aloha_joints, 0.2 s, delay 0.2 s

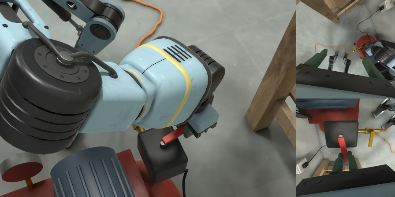R joints -46 144 50 106 -94 53 11, 494 -211 600, 0 1 -100, -84 54 0, 16. L joints 141 12 -81 88 -77 102 -101, 499 1 920, 0 0 -100, 0 -100 0, 110. Torso joints 239. Camera 554 -600 1374, -18 47 -86, 92 39 2
[2.458, 0.201, -1.417, 1.542, -1.336, 1.774, -1.757, 1.00, -0.799, 2.506, 0.868, 1.842, -1.647, 0.929, 0.197, 0.14, 0.239]

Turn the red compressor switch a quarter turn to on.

[2.454, 0.202, -1.420, 1.543, -1.339, 1.771, -1.758, 1.00, -0.841, 2.483, 0.917, 1.893, -1.708, 0.971, -0.062, 0.00, 0.241]
